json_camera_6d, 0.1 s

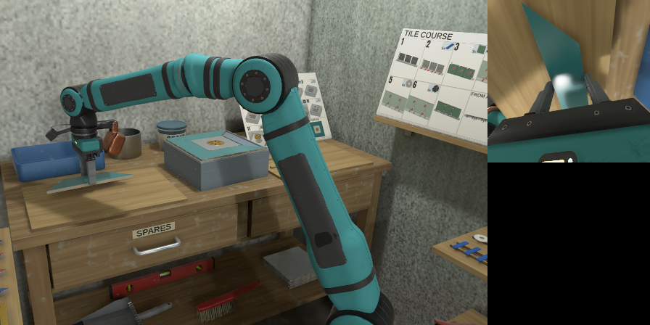R -452 40 1242, -3 94 34, -58 -30 76, 59. Camera 517, 3 -94 -34
{"arm": {"position": [-0.452, 0.040, 1.242], "rotation": [-0.816, 0.170, -0.553, -0.577, -0.296, 0.761], "gripper": 0.059}}

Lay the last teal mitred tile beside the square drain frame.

{"arm": {"position": [-0.452, 0.038, 1.241], "rotation": [-0.816, 0.169, -0.553, -0.577, -0.297, 0.761], "gripper": 0.048}}
